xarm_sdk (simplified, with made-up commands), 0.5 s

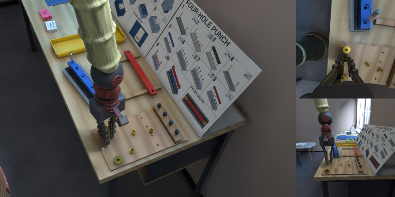R 505 99 34, 0 0 -100, 99 10 0, 10. Camera 264 -408 869, 39 52 -76, 85 -51 9
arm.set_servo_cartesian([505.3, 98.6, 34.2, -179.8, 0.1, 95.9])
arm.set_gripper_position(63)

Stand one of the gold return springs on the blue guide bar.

arm.set_servo_cartesian([508.6, 147.7, 116.4, -179.8, 0.1, 95.9])
arm.set_gripper_position(0)
